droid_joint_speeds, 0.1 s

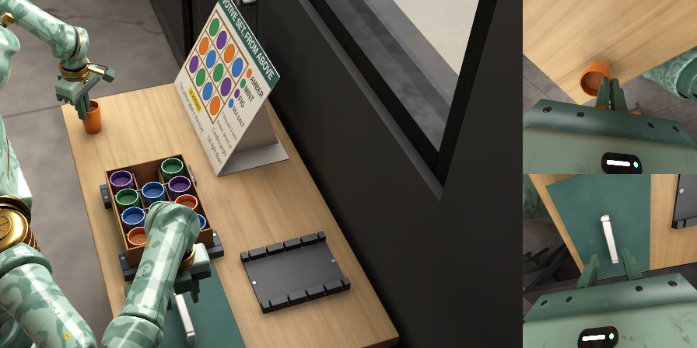R joints 111 84 -90 136 -125 113 -67, 388 -342 115, 1 -1 -100, 99 -15 1, 40. L joints 129 72 -121 134 116 -93 35, 406 298 70, 0 -1 -100, -80 -60 0, 4. Torso joints 169. Base. Camera 132 -1102 1258, 34 61 -71, 88 -47 2

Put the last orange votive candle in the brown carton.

[0.00, 0.00, 0.00, 0.00, 0.00, 0.00, 0.00, 0.63, -0.01, -0.01, 0.00, 0.00, -0.01, 0.01, 0.00, 1.00, 0.000, 0.000, 0.000, 0.00]
